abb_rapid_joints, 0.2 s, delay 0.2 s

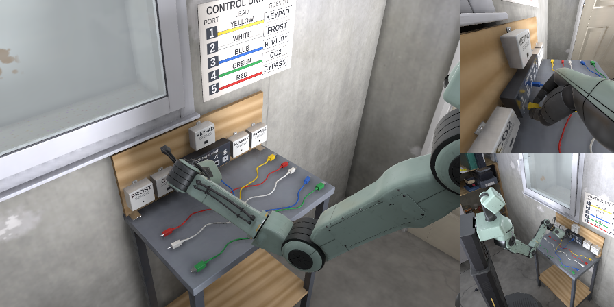R joints -44 30 81 -47 -94 120, 669 332 67, 57 22 -79, 30 -95 -4, 3, tips 21 40 148, 21 71 150, 8 54 76, -14 51 68. Torso joints 537. Base. Camera -260 513 834, 78 -25 -58, -32 -95 -1
MoveAbsJ [-44.2,29.5,81.2,-47.2,-93.6,119.7], vmax, fine, tool0;
g_MoveTo 3.2;
Set_thumb [20.5,40.1,148.1];
Set_index [21.3,70.8,149.8];
Set_middle [8.5,54.0,75.9];
Set_ring [-13.5,51.3,67.6];
Set_torso [536.6];
Set_base [0.0,0.0,0.0];

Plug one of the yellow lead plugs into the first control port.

MoveAbsJ [-44.1,29.9,80.6,-47.1,-93.2,119.8], vmax, fine, tool0;
g_MoveTo 0.0;
Set_thumb [21.2,49.8,145.5];
Set_index [22.8,60.8,147.3];
Set_middle [8.5,54.1,75.8];
Set_ring [-13.5,51.4,67.6];
